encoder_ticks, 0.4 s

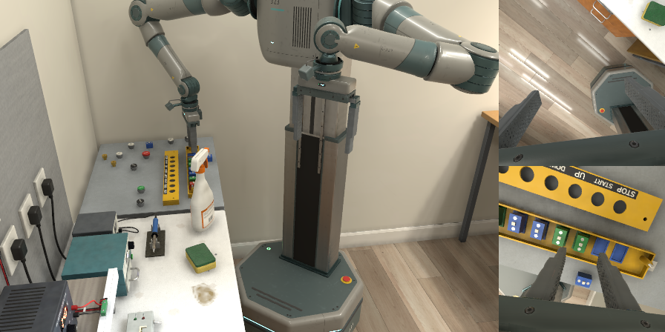R joints 33 81 -114 128 13 -47 123, 143 -438 83, 0 0 -100, -63 -78 0, 48. L joints 74 57 -66 122 88 -103 63, 501 304 443, 0 0 -100, 0 -100 0, 128. Torso joints 930. Base. Camera 1478 745 948, -73 -49 -48, -55 83 -1
2422,2969,755,3506,2195,1516,3452,48,2890,2698,1294,3440,3050,874,2768,128,930,0,0,2048

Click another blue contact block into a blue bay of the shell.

2446,2947,649,3538,2082,1477,3049,48,2889,2698,1294,3440,3049,875,2767,128,931,0,0,2048
